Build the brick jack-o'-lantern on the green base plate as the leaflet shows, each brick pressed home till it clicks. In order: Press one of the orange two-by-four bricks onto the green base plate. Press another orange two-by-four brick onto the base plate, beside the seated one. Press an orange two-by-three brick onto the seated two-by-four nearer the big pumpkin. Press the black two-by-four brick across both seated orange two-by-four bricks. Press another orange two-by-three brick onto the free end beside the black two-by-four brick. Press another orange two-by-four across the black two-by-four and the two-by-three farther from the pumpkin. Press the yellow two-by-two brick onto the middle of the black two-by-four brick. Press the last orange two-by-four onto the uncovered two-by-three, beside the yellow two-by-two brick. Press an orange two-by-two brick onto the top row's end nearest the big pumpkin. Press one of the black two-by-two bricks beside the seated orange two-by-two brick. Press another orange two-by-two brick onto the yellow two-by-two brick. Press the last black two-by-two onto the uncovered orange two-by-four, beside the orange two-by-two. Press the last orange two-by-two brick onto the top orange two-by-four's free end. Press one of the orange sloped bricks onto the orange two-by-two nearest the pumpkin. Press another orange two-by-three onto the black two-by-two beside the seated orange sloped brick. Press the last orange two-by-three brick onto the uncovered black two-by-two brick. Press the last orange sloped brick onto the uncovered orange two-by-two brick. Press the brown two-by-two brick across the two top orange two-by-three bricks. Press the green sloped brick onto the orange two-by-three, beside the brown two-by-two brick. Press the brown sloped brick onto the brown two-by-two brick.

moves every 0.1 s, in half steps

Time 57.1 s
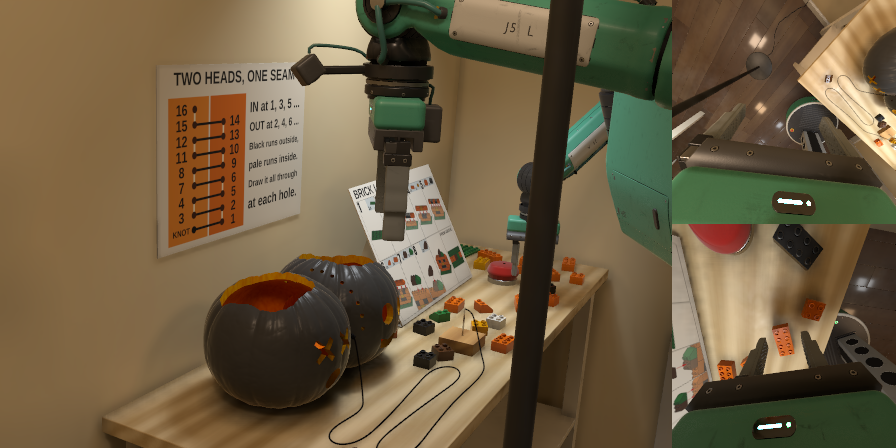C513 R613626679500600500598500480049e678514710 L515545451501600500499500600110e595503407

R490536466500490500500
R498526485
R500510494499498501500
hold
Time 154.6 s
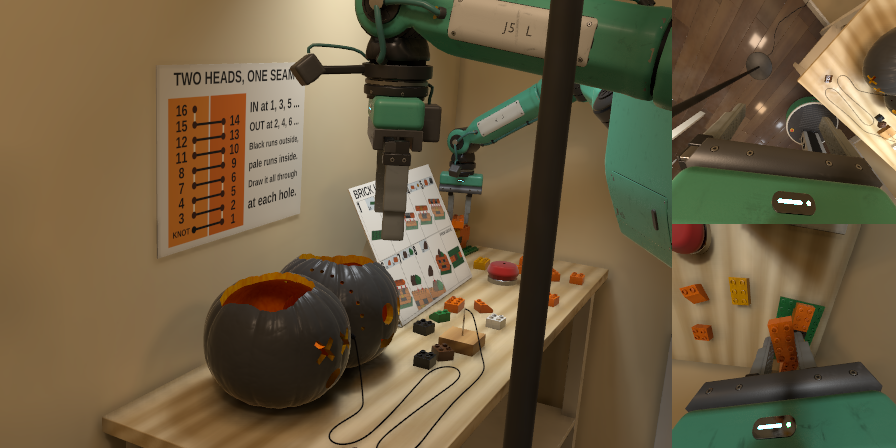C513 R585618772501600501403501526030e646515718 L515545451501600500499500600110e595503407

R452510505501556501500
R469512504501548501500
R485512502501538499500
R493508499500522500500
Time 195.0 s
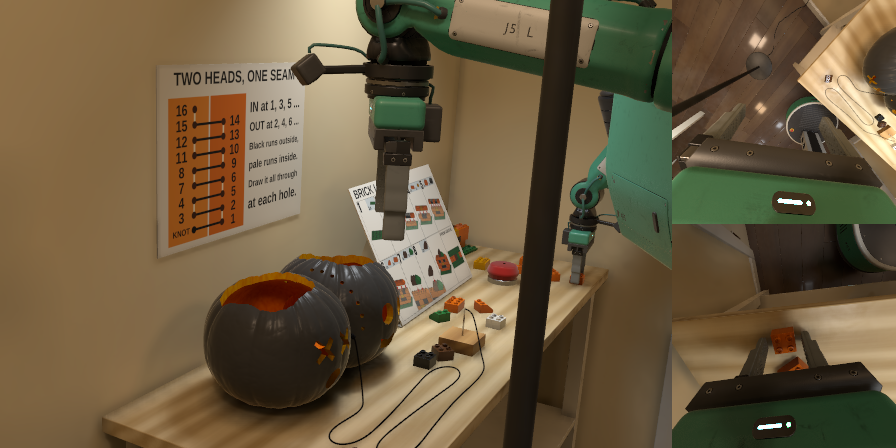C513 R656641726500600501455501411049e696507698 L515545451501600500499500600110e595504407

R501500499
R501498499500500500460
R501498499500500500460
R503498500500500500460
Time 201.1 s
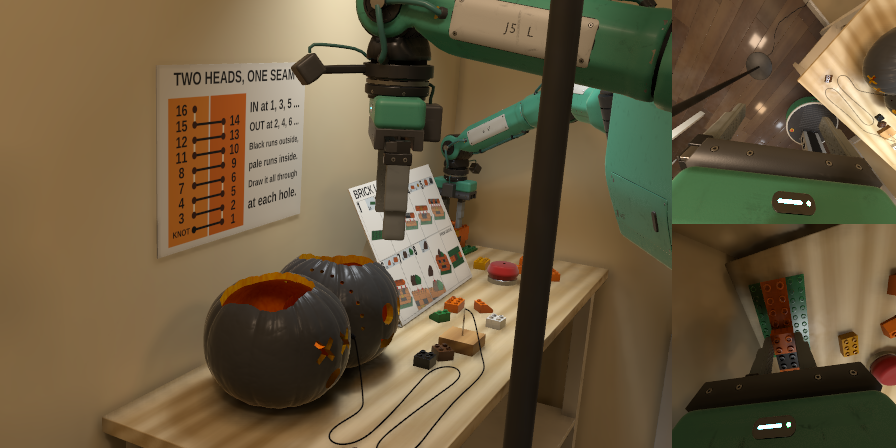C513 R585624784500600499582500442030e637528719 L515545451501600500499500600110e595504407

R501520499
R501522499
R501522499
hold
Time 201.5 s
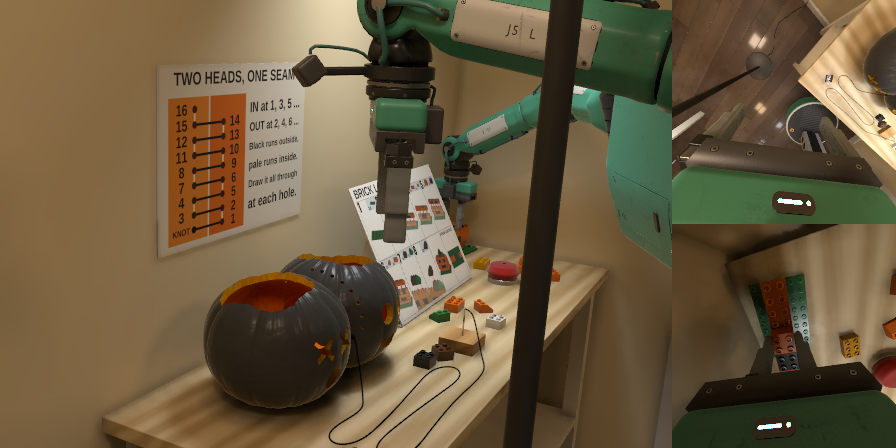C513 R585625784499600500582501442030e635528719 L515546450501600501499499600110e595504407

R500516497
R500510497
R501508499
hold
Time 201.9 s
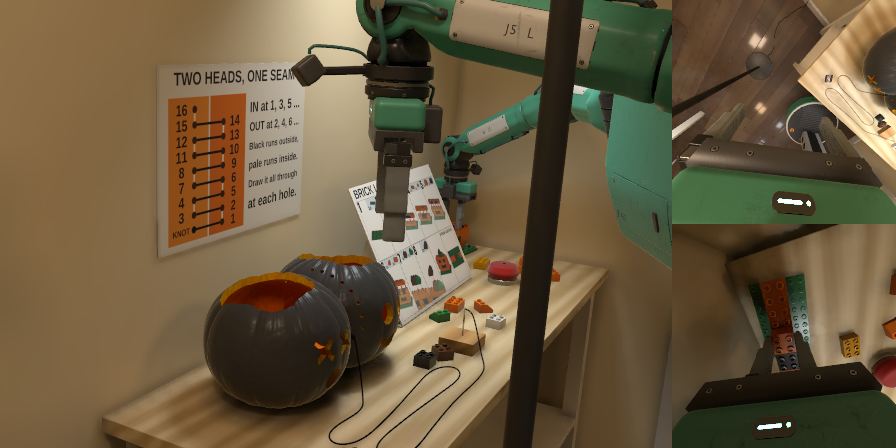C513 R585625784499600500582500442030e636528719 L515545451501600500499500600110e595504407

hold
R501500501500500500500
hold
hold
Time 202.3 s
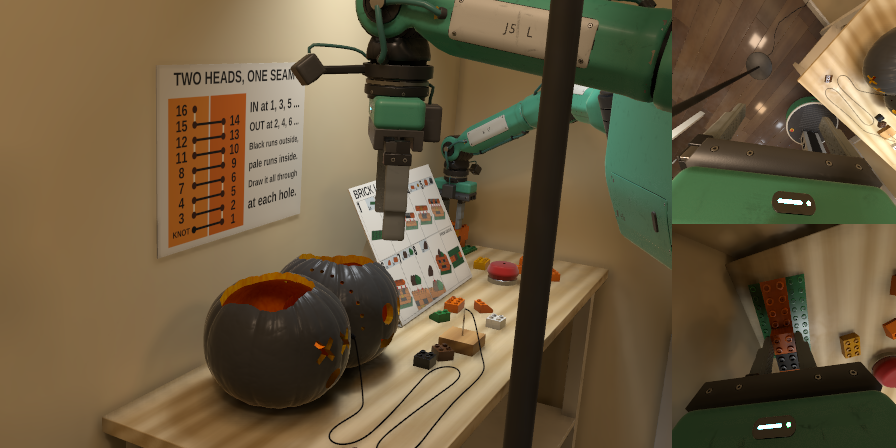C513 R585625785499600500582500442030e637528719 L515545451501600500499500600110e595504407

hold
R501498499
hold
hold
hold
R501498499500500500519
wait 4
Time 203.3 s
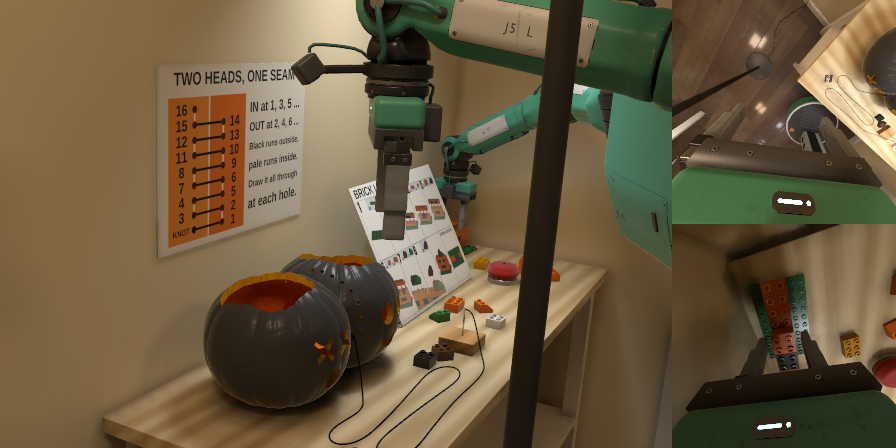C513 R585625785499600500582500442049e637528719 L515545451501600500499500600110e595504407

hold
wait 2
R501498496
R503484494
R504464493
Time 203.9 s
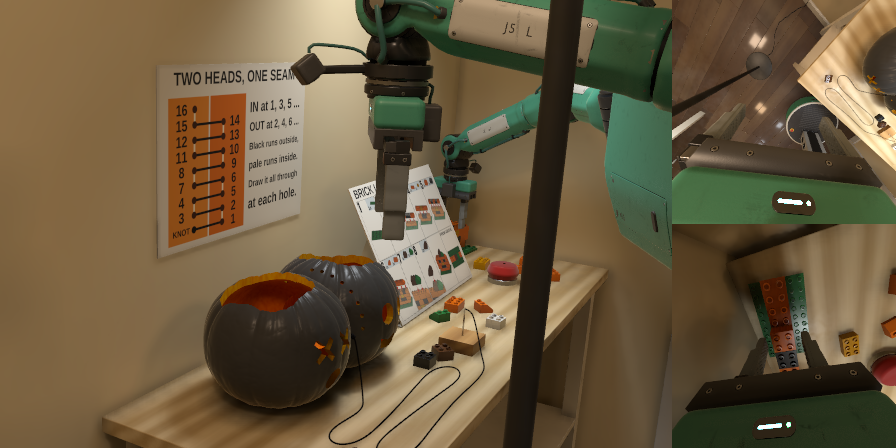C513 R585623784500600500582500442049e638528719 L515545451501600500499500600110e595504407

R519458471
R537466436500500500489
R550476413
R554486403
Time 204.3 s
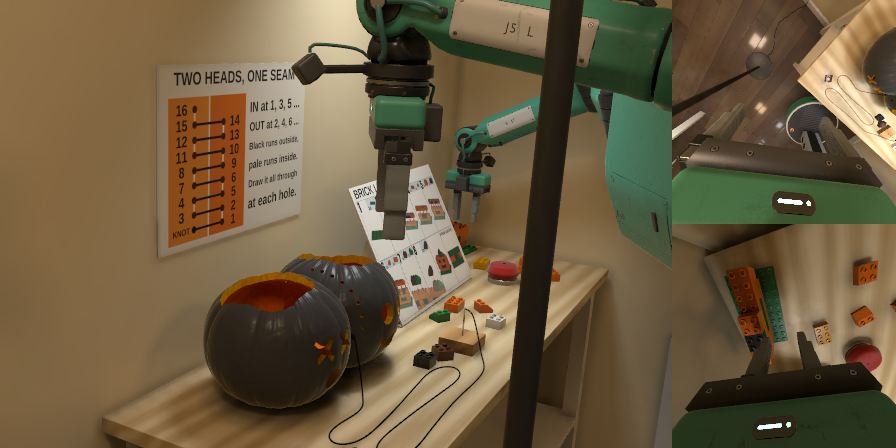C513 R593616770500600500582501442038e655521718 L515545451501600500499500600110e595504407

R550494399e587470477
R539498395
R527498391497494500500
R514496388499484499500e540478483
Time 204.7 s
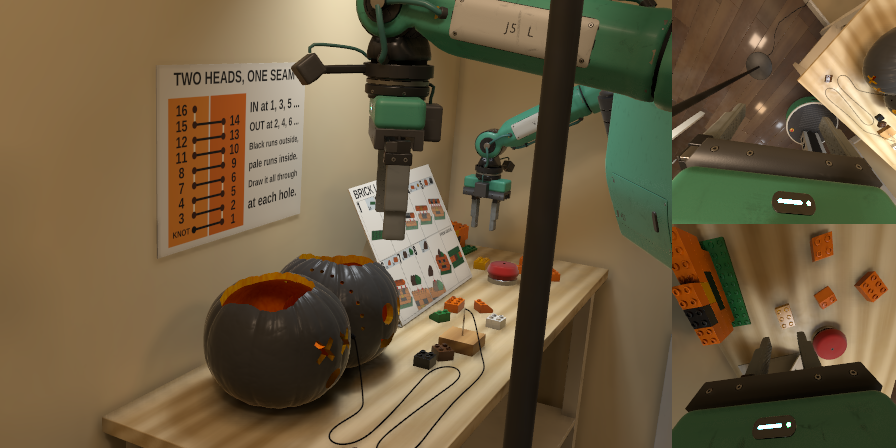C513 R600616747500600500584500445038e671514713 L515545451501600500499500600110e595504407

R501496387499478499500
R488496389500474500500
R477496392501472499500
R469494392501472499500e490502505
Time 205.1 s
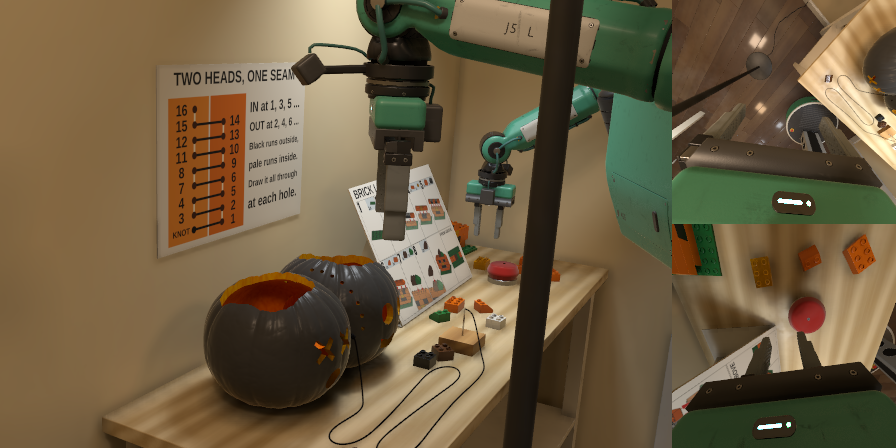C513 R597615723501600502593500463038e674510711 L515545451501600500499500600110e595504407

R464494394501474499500
R463494395500474500500
R463494395500472500500
R462494397500472500500e454522518
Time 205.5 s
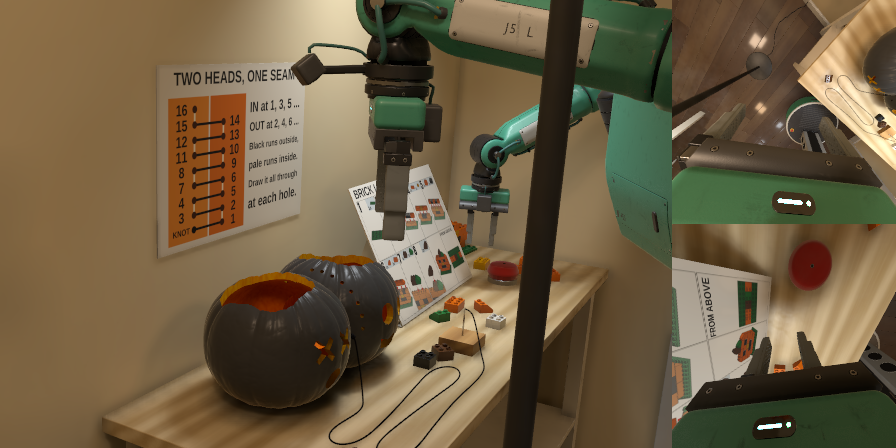C513 R588614700500600503599500483038e668512713 L515545451501600500499500600110e595504407

R462494397501472499500e448530521
R462492397503474500500
R462492397501474501500
R463494395501472501500
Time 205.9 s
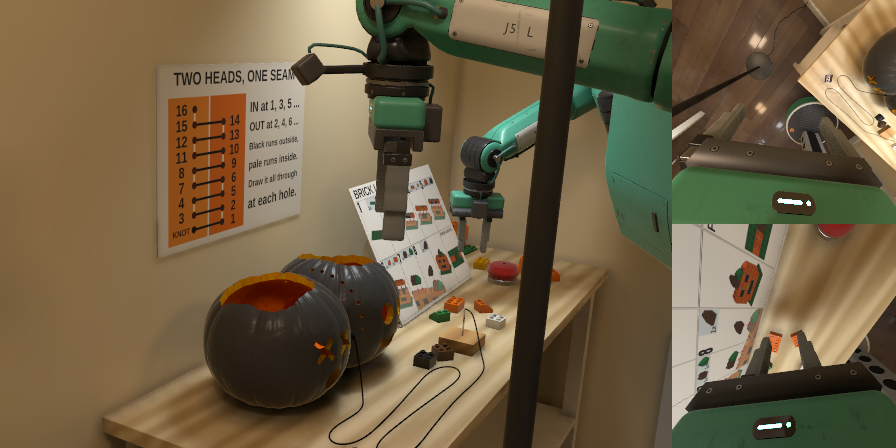C513 R580612678500600505600500503038e655518717 L515545451501600500499500600110e595504407

R463494395500472500500
R463494395500474500500
R462494397501474501500
R460494396501472501500
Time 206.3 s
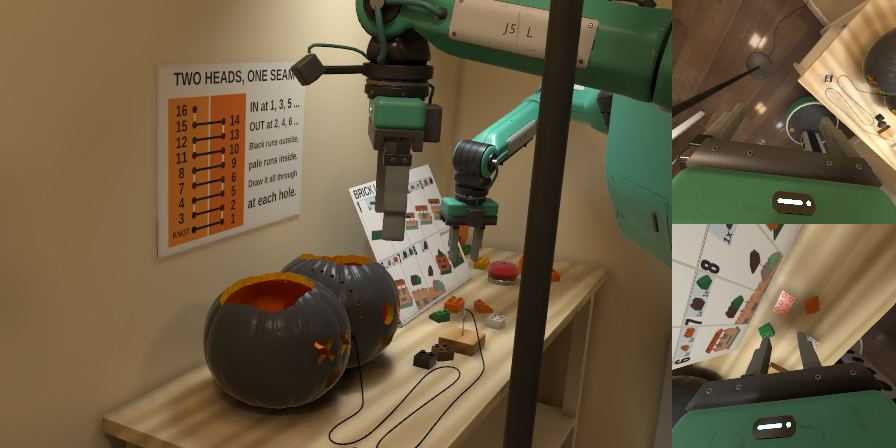C513 R571611655498600506597500524038e633528719 L515545451501600500499500600110e595504407

R462492394503472500500
R463492395503474500500e366550469
R463494395501474501500e370542462
R462494397500472503500e375540450
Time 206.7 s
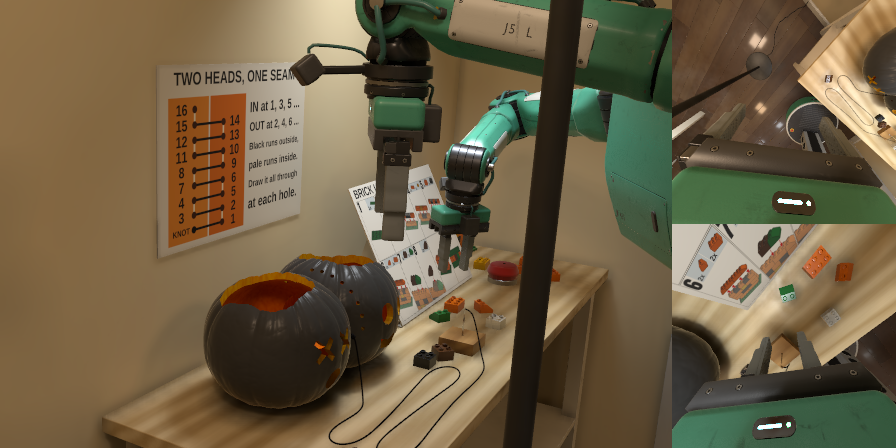C513 R562610632496600508590500544038e605539713 L515545451501600500499500600110e595504407

R462494397501472501500e376538440
R463492398501474501500
R463496395501474501500
R463504395501472501500
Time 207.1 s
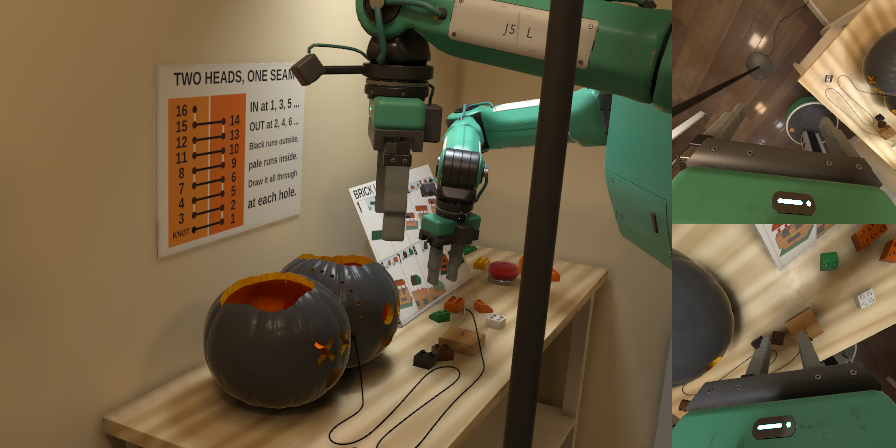C513 R554609609494599508579500562038e578547697 L515545451501600500499500600110e595504407

R465522402500472503500
R468542411500472503500
R476560429500472503500
R484572453500474503500
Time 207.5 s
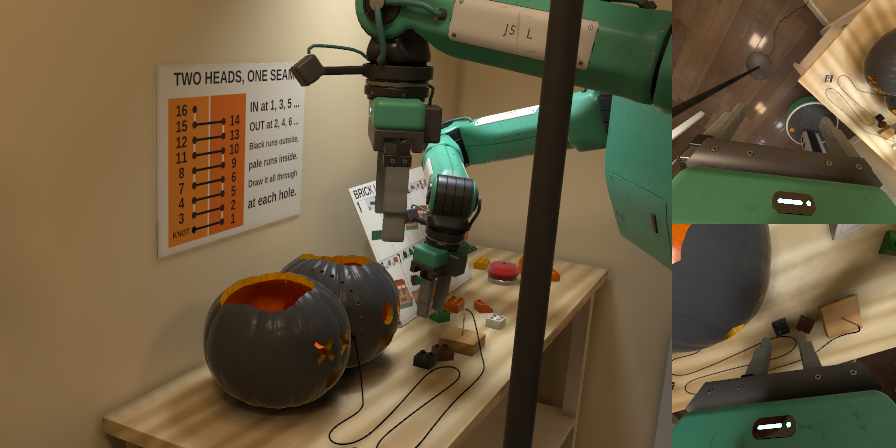C513 R547620591491599508564500577038e563555679 L515545450501600500499500600110e595504407

R492570476500474503500
R497558492500472503500
R500534500500480503500
R501512501500492503500
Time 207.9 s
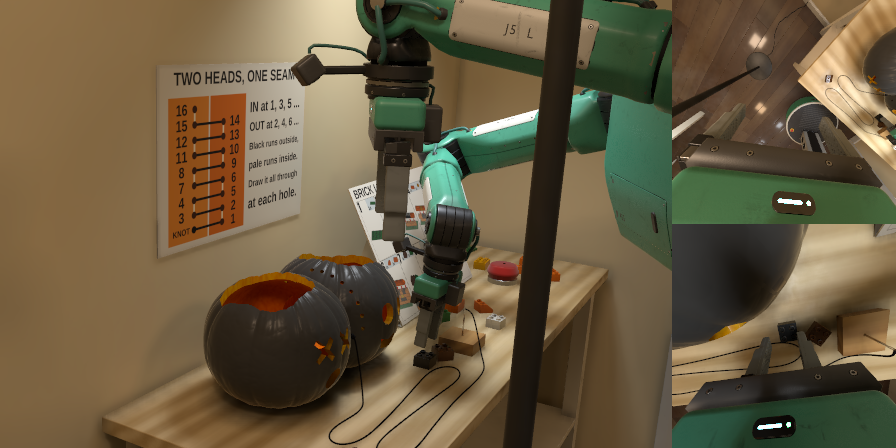C513 R546630588488599507551500586038e562560675 L515545450501600500499500600110e595504406

R503502503
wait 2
R501498501
hold
R500498503
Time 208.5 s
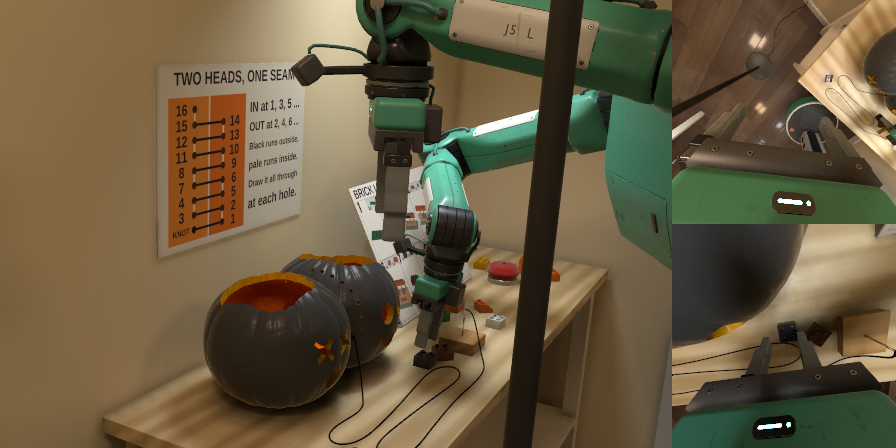C513 R546631588488599507550500586038e562560675 L515545450501600500499500600110e595504406

R500500506
hold
R501498501
Re496492499
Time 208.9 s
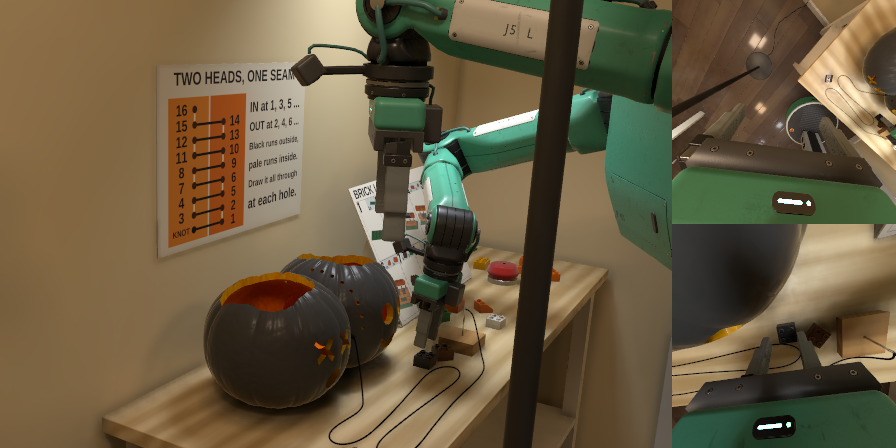C513 R546631589488599507550500586038e562560676 L515545450501600500499500600110e595504406

hold
hold
R503508506
R505516510
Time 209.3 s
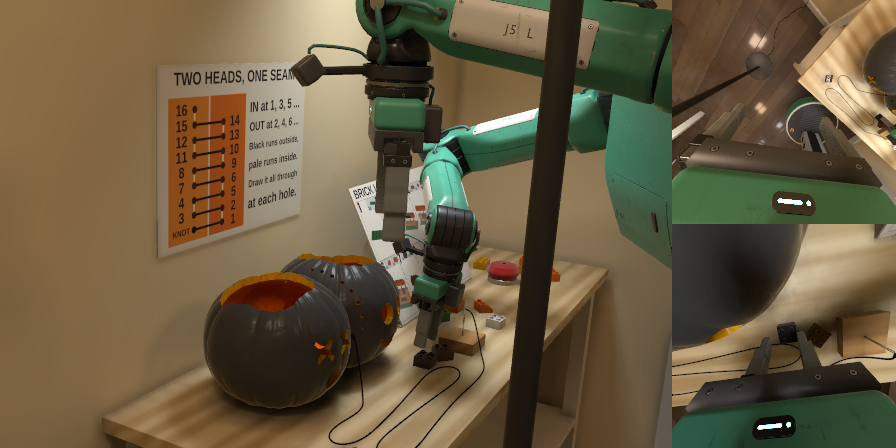C513 R546631589488599507550500586038e562559676 L515545450501600500499500600110e595504406

R505520507
R503518503
R501522501
R501528501
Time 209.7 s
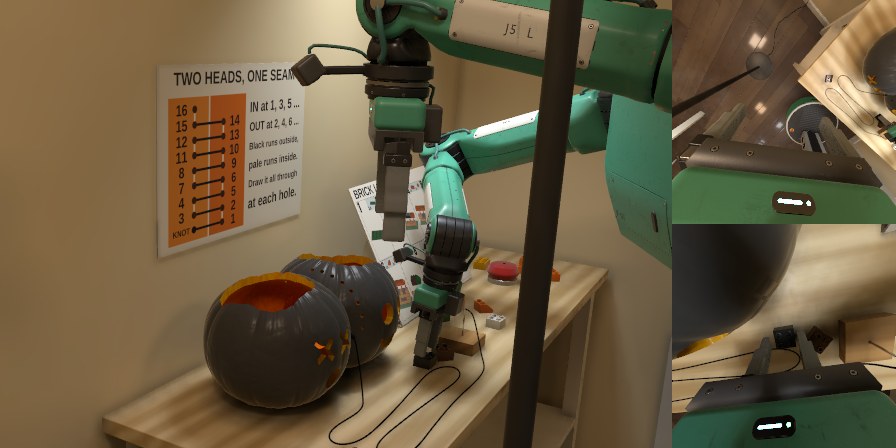C513 R546636590488599507550500586038e563561676 L515545450501600500499500600110e595504406

R503524503
R501514501
R501504501
hold
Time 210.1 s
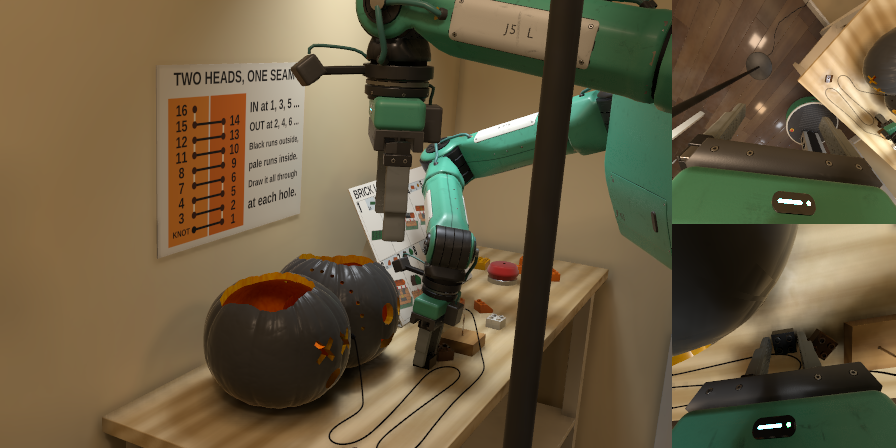C513 R546640590488599507550500586038e564563675 L515545450501600500499500600110e595504406

R501498501500500500462
hold
hold
hold
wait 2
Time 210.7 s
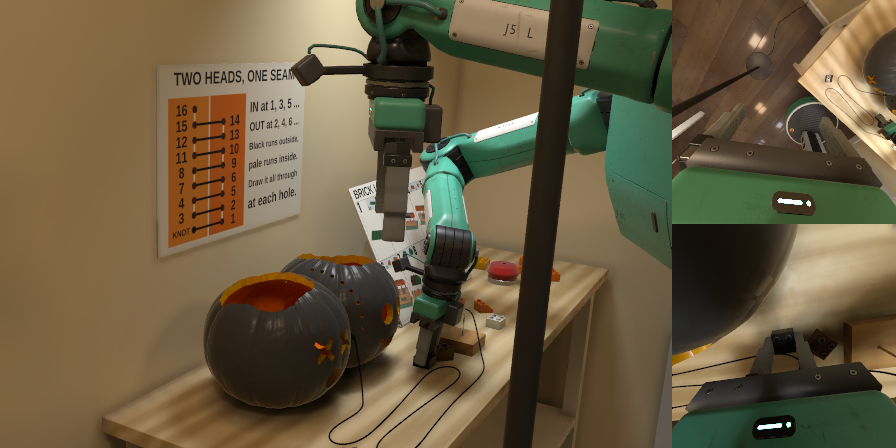C513 R546640590488599507550500586030e564563675 L515545450501600500499500600110e595504406

R501490501
R501480501
R501464501
R503446503500502500500
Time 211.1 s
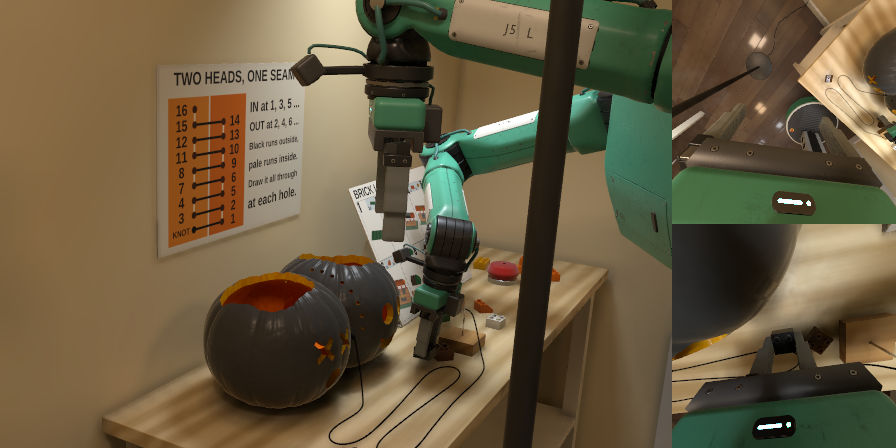C513 R546634590488599507551500586030e563561676 L515545450501600500499500600110e595504406

R505420507500510500500
R506400511500518500500
R512396528499522499500
R520402546499522499500
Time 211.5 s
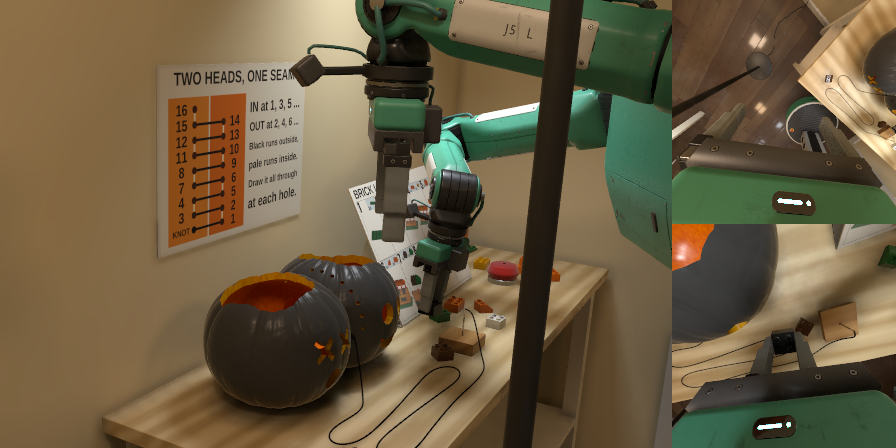C513 R548613594489599507562501579030e563553681 L515545450501600500499500600110e595504406

R527422568501522499500
R535442586501522499500
R541464597500522500500
R543482604500522500500
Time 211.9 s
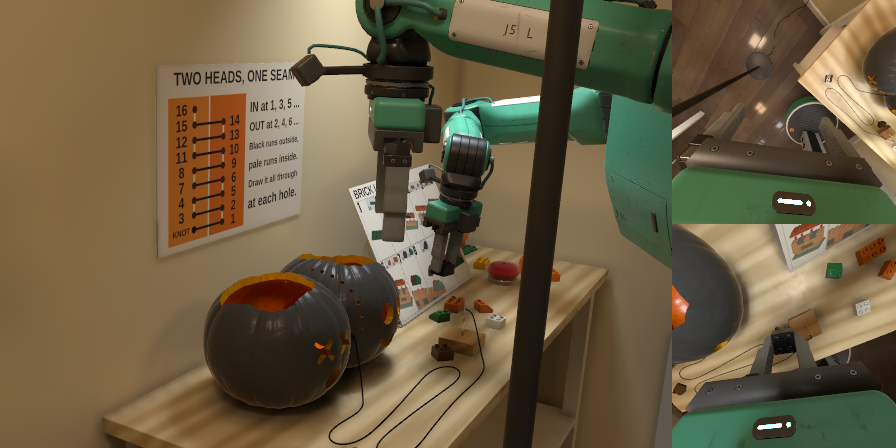C513 R555602613490599509574501568030e576544696 L515545450501600500499500600110e595504406

R543492604501522499500
R543498604501520499500
R543500604501520499500
R543500604500522500500
